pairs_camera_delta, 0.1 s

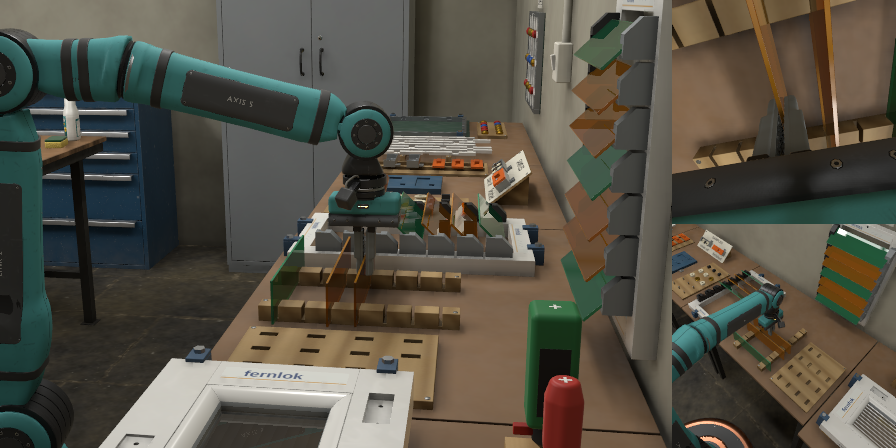R 47 70 1365, 1 97 26, -99 -3 15, 4. Base. Camera 483, -1 -97 -26

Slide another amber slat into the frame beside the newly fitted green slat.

position x=+0 y=-28 z=-7 rotation rx=+0.0 ry=+0.1 rz=-0.1 grip=-4 | base forward=+0 left=+0 turn_left=+0.0
